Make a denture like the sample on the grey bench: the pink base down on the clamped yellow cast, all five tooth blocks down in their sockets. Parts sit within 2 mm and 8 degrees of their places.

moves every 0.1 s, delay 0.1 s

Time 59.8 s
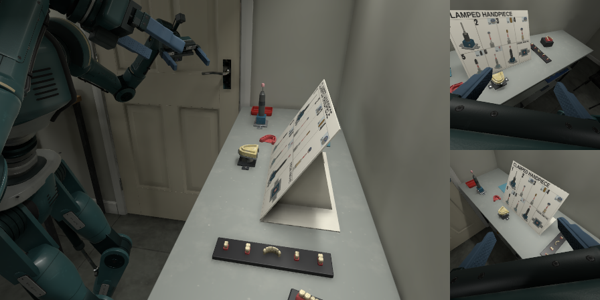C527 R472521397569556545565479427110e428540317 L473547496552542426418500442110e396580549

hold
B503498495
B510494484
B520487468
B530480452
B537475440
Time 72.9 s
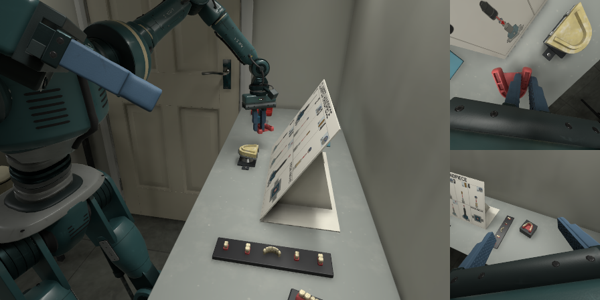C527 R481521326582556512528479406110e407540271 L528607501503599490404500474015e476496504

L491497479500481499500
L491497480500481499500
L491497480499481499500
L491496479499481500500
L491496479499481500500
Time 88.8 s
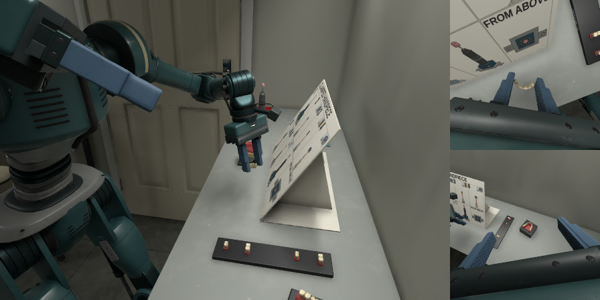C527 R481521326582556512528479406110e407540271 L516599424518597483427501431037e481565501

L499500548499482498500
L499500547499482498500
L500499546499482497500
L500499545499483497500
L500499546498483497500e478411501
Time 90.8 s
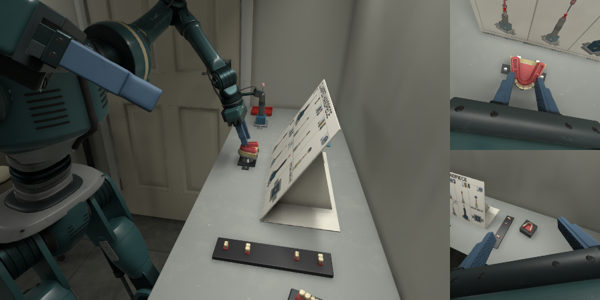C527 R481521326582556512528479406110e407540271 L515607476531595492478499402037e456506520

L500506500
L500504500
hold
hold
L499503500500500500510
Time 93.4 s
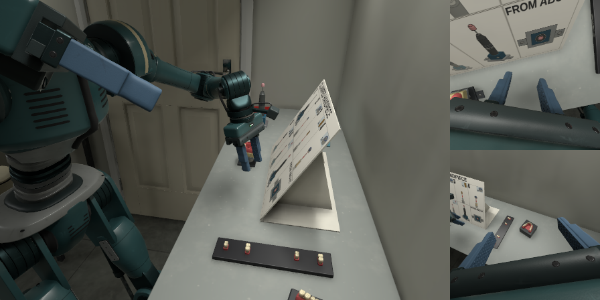C527 R481521326582556512528479406110e407540271 L516600424521597490434506425046e482566501

L500500461502518503500
L501500461502518502500e521503466
L501500461502518502500e521496468
L501500461501518502500e519496467
L500500461501519502500
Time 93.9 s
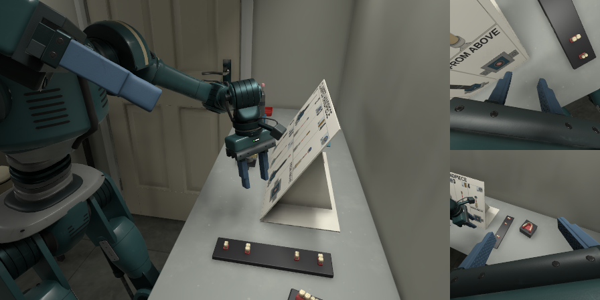C527 R481521326582556512528479406110e407540271 L516600404513598488413506451046e493569482

L500500461501519502500
L503500462500518502500
L505502464500518502500
L509504467500519501500
L513505469500519501500
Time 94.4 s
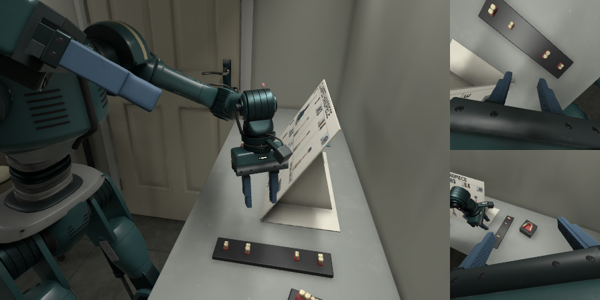C527 R481521326582556512528479406110e408540271 L517601384505599487401503483046e500568463

L519506472499518502500
L523509474499518502500
L527511476499518501500
L528513477498516501500
L523519482498509500500
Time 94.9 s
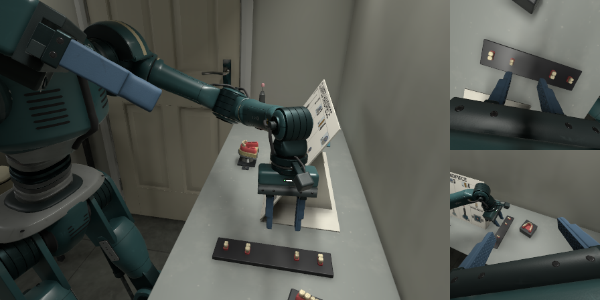C527 R481521326582556512528479406110e408540271 L527605371498599486401500513046e503564448

L515525489499503500500
L508521495
L503513499
L501506500
hold
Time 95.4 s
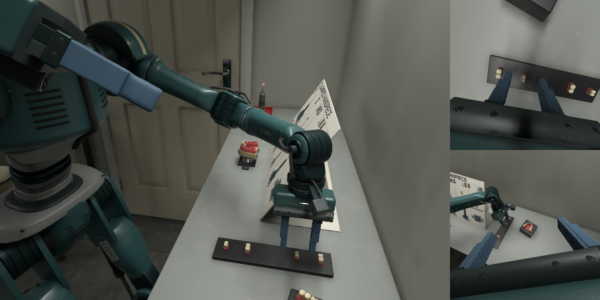C527 R481521326582556512528479406110e408540271 L534615365496599484402500522046e502564440

hold
hold
L500506501500500500473
L500511500
L500513500501500500500
L500511500
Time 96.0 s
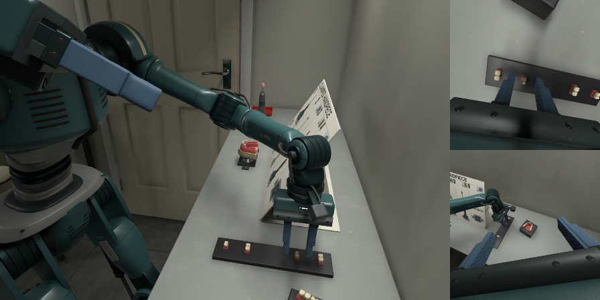C527 R481521326582556512528479406110e407540271 L534618365496599484402500522030e501566440

L500507500
hold
hold
L500500500500500500481
hold
hold
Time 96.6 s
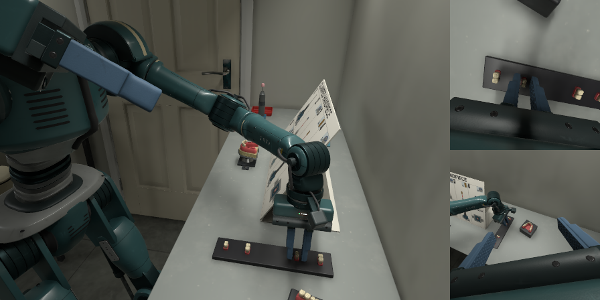C527 R481521326582556512528479406110e407540271 L534621365497599485402500522014e501566439

hold
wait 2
L500494500
L499487500
L496474502
L491464507e504493511
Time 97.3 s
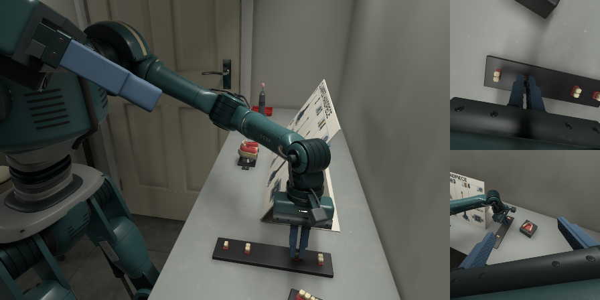C527 R481521326582556512528479406110e407540271 L534618365497599485402500522007e501566440

L480463516
L470471524500499500500
L467481529501494500500
L471488530501489501500
L478494530502484502500
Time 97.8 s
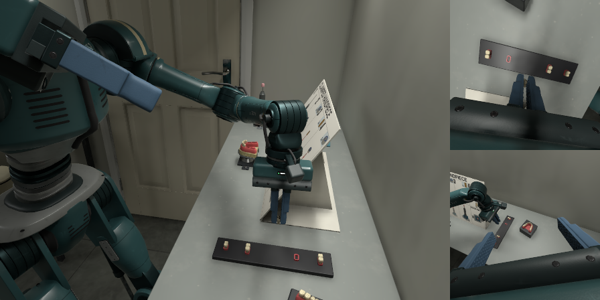C527 R481521326582556512528479406110e407540271 L523602374498599485402501518007e503565452

L486496532502481502500e496501530
L492498534502480501500e497494533
L496499536502481501500e495494534
L498500537502481501500e492497533
L500501538501480501500
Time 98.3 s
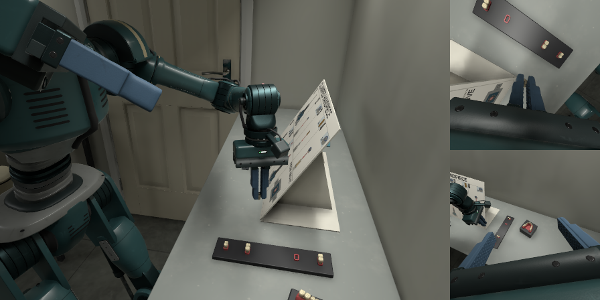C527 R481521326582556512528479406110e407540271 L516600392501599487401499486007e500564469

L501501539501480500500
L501500539501481500500
L501500538501481500500
L501500538501480500500
L501500538501480500500
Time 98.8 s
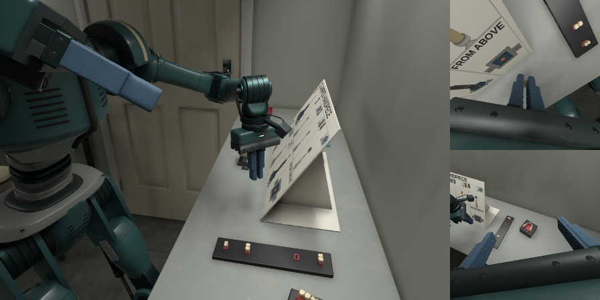C527 R481521326582556512528479406110e407540271 L517600412504599490412499452007e494562487

L501500539501481500500
L500500539500481500500
L501500538500481499500
L501500538500480499500
L501500539500480499500
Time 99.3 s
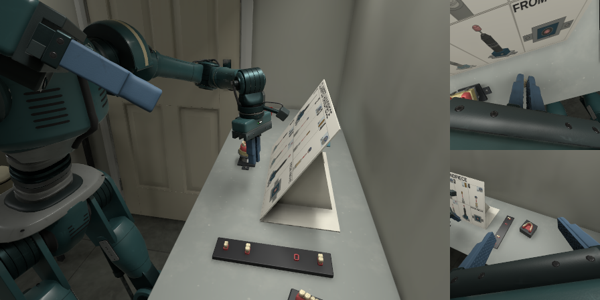C527 R481521326582556512528479406110e407540271 L518600432508599493434500424007e484556504

L501500539500481499500
L501500539500481499500
L501500538500481499500
L501500539499480499500
L501500539499480499500
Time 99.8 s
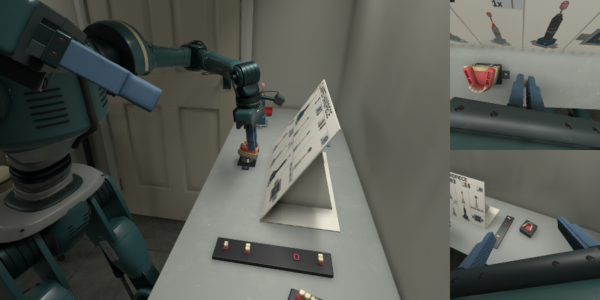C527 R481521326582556512528479406110e407540271 L518600452511599496465500406007e472542517

L501499539499481498500
L501500540499482498500
L500501540499484498500
L500508535499490499500
L500516527
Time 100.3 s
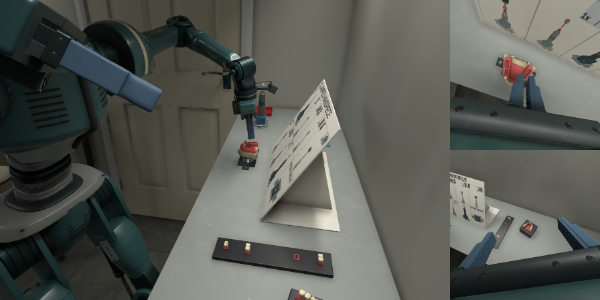C527 R481521326582556512528479406110e407540271 L519600473515599499498499400007e459523523

L500517515
L501512505
hold
hold
L499500499
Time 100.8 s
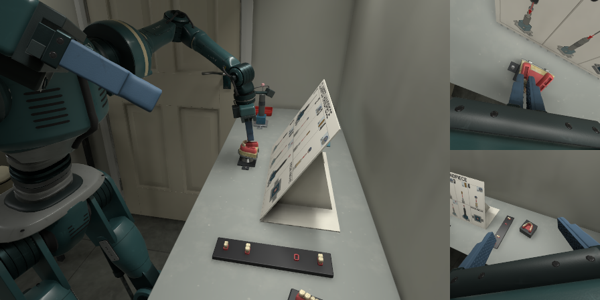C527 R481521326582556512528479406110e407540271 L519606480515599499502498400007e458520524

hold
hold
L501501500
L501502500
L501504500500499500500
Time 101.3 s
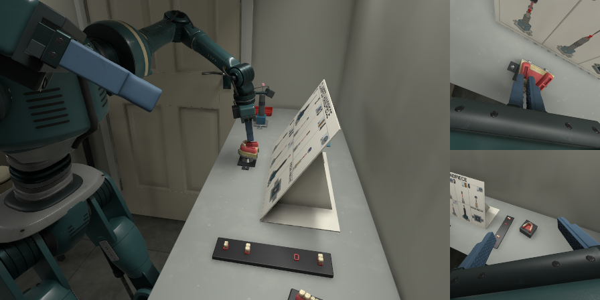C527 R481521326582556512528479406110e407540271 L519607480515599499502498400007e458520524

L500505500
L500505500
L500505500
L500504500
hold
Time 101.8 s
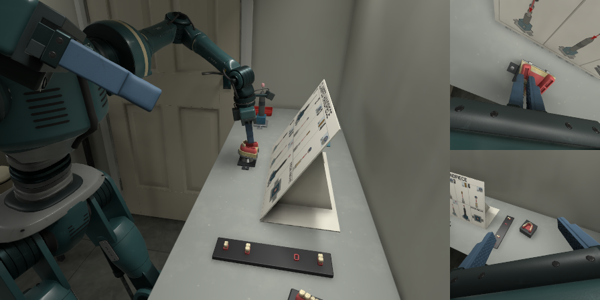C527 R481521326582556512528479406110e407540271 L520608480515599499502499400007e459521523

hold
L500503500500500501512
hold
hold
hold
hold
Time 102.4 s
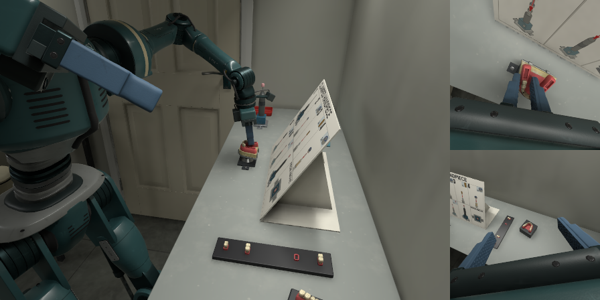C527 R481521326582556512528479406110e407540271 L520609480514599499502499400019e459522523

hold
L500494500
L500487499500501500500
L499482496500507500500
L498481490500513501500
L496487479499517502500
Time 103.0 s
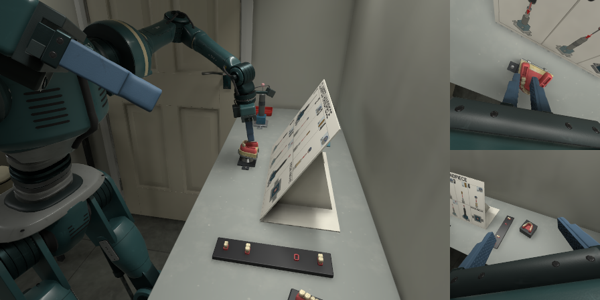C527 R481521326582556512528479406110e407540271 L519605479514599498499499400019e458520524

L494495468499519502500
L493501463499519501500
L493503461499519501500
L492504460499519501500
L492503460499520501500
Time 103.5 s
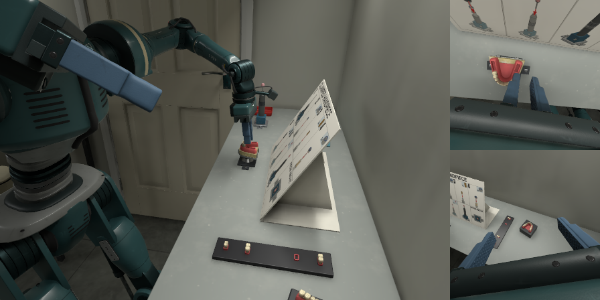C527 R481521326582556512528479406110e407540271 L517602466511599493469497405019e463528523

L493503460499520501500
L493503460499519500500
L493503460498519500500
L492503460498520500500
L492503460498520500500
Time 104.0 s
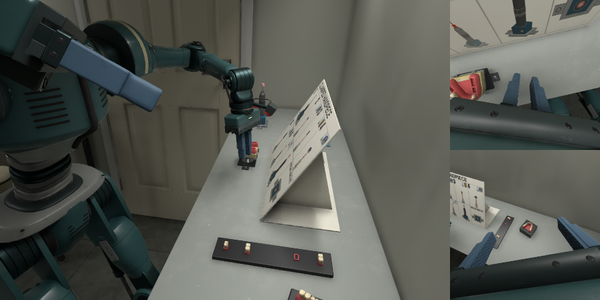C527 R481521326582556512528479406110e407540271 L512603445507599488438495422019e473546516

L492503460498519499500
L493503461498519499500
L492503461498519499500
L493503460497519499500
L492503460497520499500
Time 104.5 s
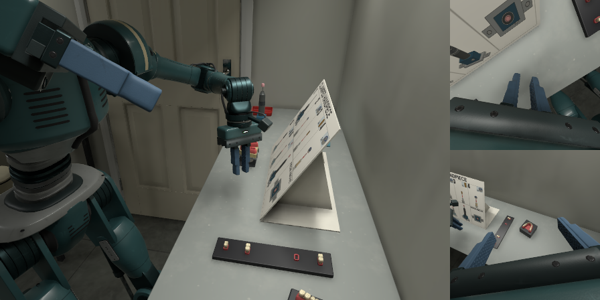C527 R481521326582556512528479406110e407540271 L507605422502598482413493452019e483561503

L492503460497520499500
L492502460497519498500
L493502461497519497500
L492503461497519498500
L493503460496519498500
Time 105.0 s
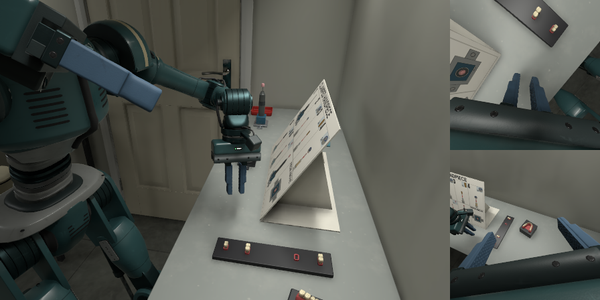C527 R481521326582556512528479406110e407540271 L503606401498597477401495486019e491569486

L492503460496519497500
L492503459496518497500
L492504458496516497500
L494513465498510498500
L496520476
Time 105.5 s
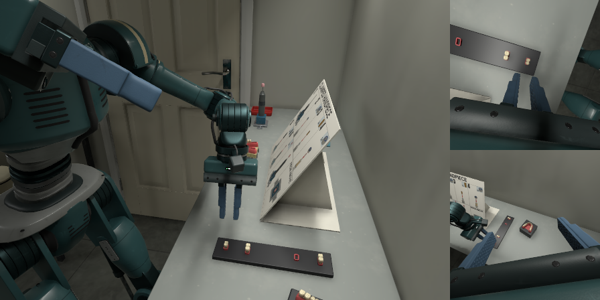C527 R481521326582556512528479406110e407540271 L499607382494596472401499516019e496573468

L498519489
L499513497
L500506500
hold
hold
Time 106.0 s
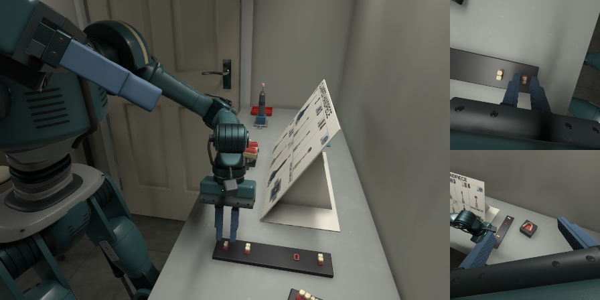C527 R481521326582556512528479406110e407540271 L497615374494596471402500522019e495576463

hold
L499505500
L498510500499499501500
L499512500
L500510500
hold
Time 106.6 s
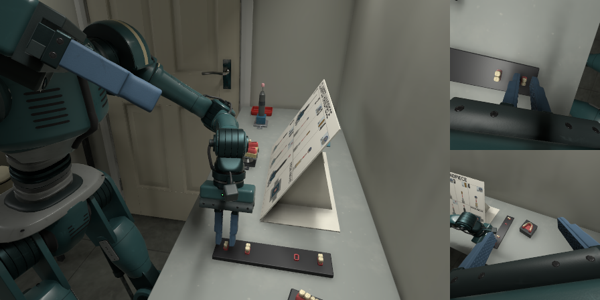C527 R481521326582556512528479406110e407540271 L497618374493595470402500521019e494578463

hold
L500500500
hold
L500500500500500500481
hold
hold
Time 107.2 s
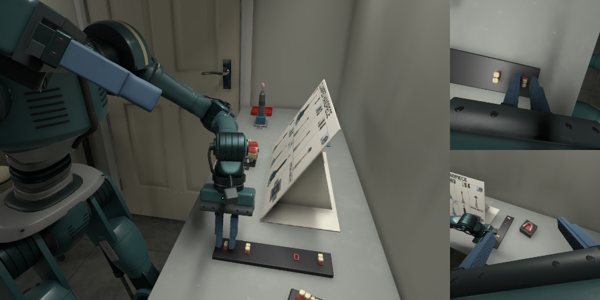C527 R481521326582556512528479406110e407540271 L497620373493595470402500521013e493578464

hold
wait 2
L500495500
L501488500
L504476502501494500500
L508467505502488500500
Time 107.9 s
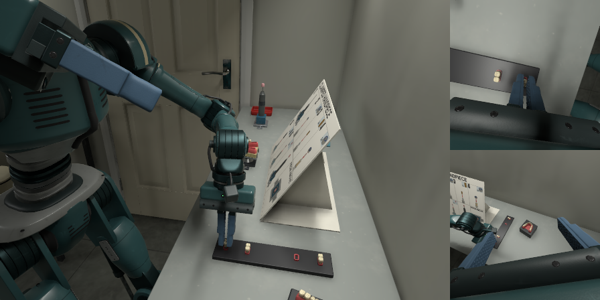C527 R481521326582556512528479406110e407540271 L497617373493595470402500521007e494577463

L519465511502483500500
L529470517502481501500
L538478524502481501500
L541485529502481500500
L535491536502481500500
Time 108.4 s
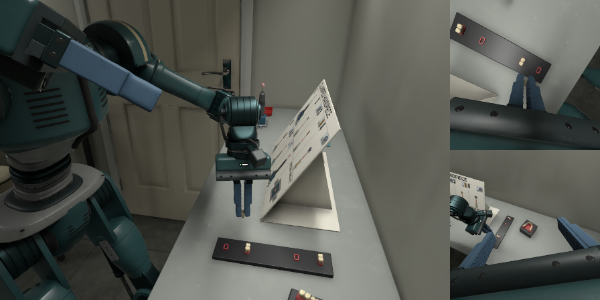C527 R481521326582556512528479406110e407540271 L509602380501596473400499492007e498571466

L526493542501480500500
L514496549501481499500
L504499554500481499500
L499500556500481499500
L497500556500481500500
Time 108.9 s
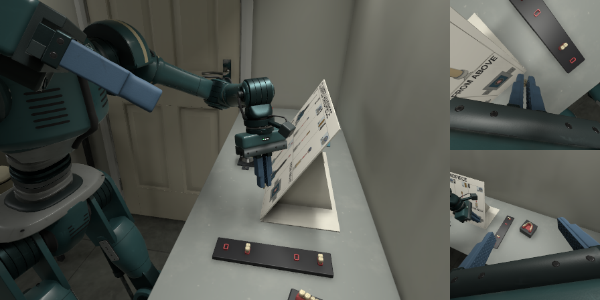C527 R481521326582556512528479406110e407540271 L521599403510597477409500458007e493566485

L497500556500482500500
L496500557499482499500
L497500557499481499500
L496500557499481499500
L497500557499482499500
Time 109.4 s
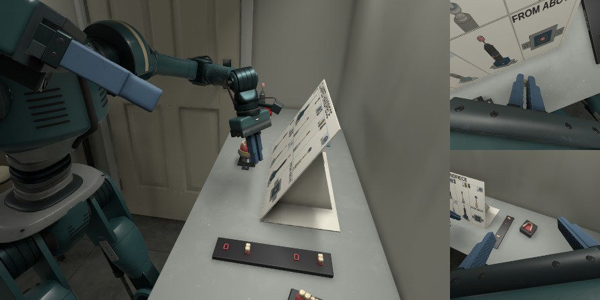C527 R481521326582556512528479406110e407540271 L520599430518596480426500433007e477552511

L497499557498482498500
L497499557498484498500
L496501555498487498500
L497508544499492499500
L498515530
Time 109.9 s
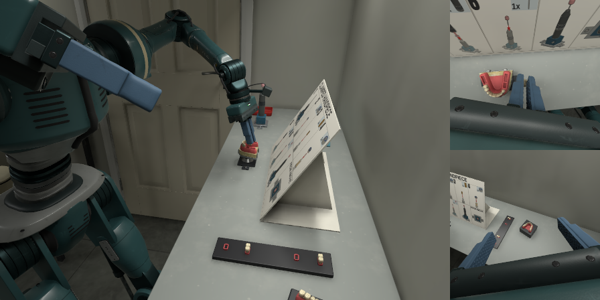C527 R481521326582556512528479406110e407540271 L518599462526595484452498412007e458517523

L500516515
L500512505
L500506500
hold
hold
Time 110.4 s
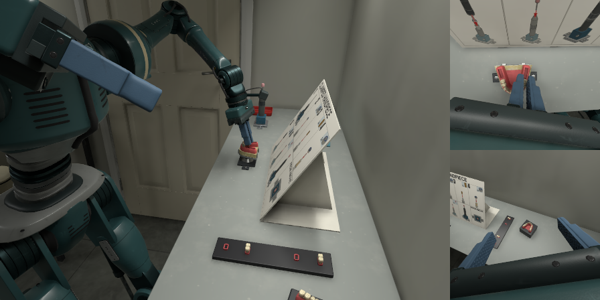C527 R481521326582556512528479406110e407540271 L517605470527595485455498411007e456513523

L500501500
L499502500500499500500
L499504500
L500505500
L501506500
L500506500
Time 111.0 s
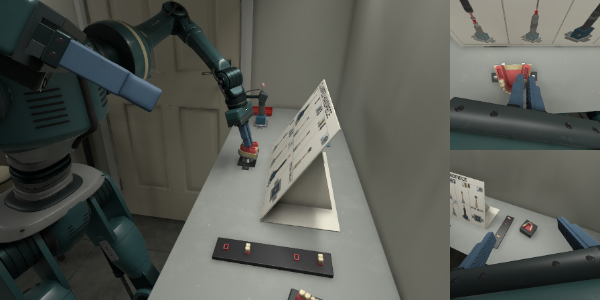C527 R481521326582556512528479406110e407540271 L517607470527595485456498410007e457514523

hold
hold
hold
L500503500501500500512
hold
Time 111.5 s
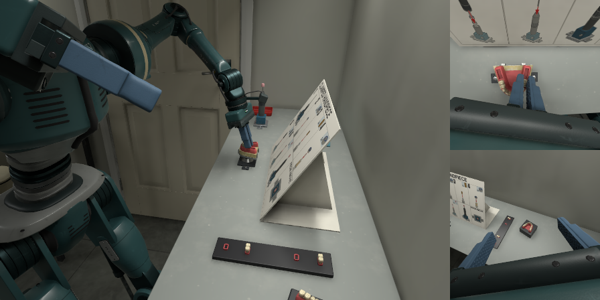C527 R481521326582556512528479406110e407540271 L517608470527595485456498410007e457515523

L500502500
hold
hold
hold
hold
